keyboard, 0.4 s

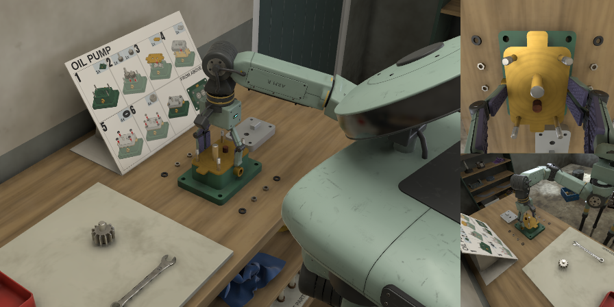R -17 776 1109, 0 100 0, -82 0 58, 90. Base. Camera 848, 1 57 82, 100 -1 0

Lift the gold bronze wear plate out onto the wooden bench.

> r30 x10
